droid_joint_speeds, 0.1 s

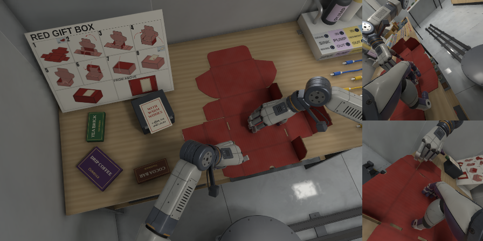R joints 48 29 -64 86 81 -63 -49, 510 -37 16, 1 1 -100, -2 100 1, 80, tips 15 -1 124, 21 94 125, 4 93 125, -13 95 121, -28 95 107. L joints 21 45 -39 110 78 -69 -51, 408 136 22, 0 -6 -100, -2 100 -6, 28, tips 16 -17 107, 16 -77 107, 6 -43 74, -10 -40 66, -21 -39 60. Torso joints 677. Base. Camera 251 338 921, 36 -9 -93, -23 -97 0

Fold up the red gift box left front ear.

[0.00, 0.00, 0.00, 0.00, 0.00, 0.00, 0.00, 0.16, 0.000, 0.000, 0.000, 0.000, 0.000, 0.000, -0.001, 0.016, 0.002, 0.000, 0.000, 0.000, 0.000, 0.000, 0.000, -0.05, -0.02, -0.02, -0.07, -0.03, 0.06, -0.08, 0.70, 0.000, 0.000, 0.000, 0.000, 0.000, 0.000, 0.000, 0.000, 0.000, 0.000, 0.000, 0.000, 0.000, 0.000, 0.000, 0.000, 0.000, 0.000, 0.00]
